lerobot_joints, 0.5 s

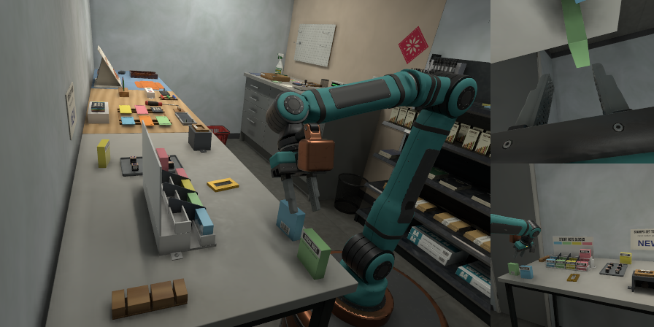R joints -4 -16 117 41 79 -96, 488 176 128, -1 65 -76, -100 -3 0, 45. Base. Camera 832 675 453, -34 -86 -38, -94 32 11
{"j1.pos": -4.1, "j2.pos": -15.6, "j3.pos": 117.1, "j4.pos": 41.2, "j5.pos": 79.3, "j6.pos": -95.8, "grip.pos": 41, "forward.pos": 0.0, "left.pos": 0.0, "turn_left.pos": 0.0}

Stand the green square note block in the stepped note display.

{"j1.pos": -8.0, "j2.pos": -16.4, "j3.pos": 120.4, "j4.pos": 42.2, "j5.pos": 75.1, "j6.pos": -94.6, "grip.pos": 41, "forward.pos": 0.0, "left.pos": 0.0, "turn_left.pos": 0.0}
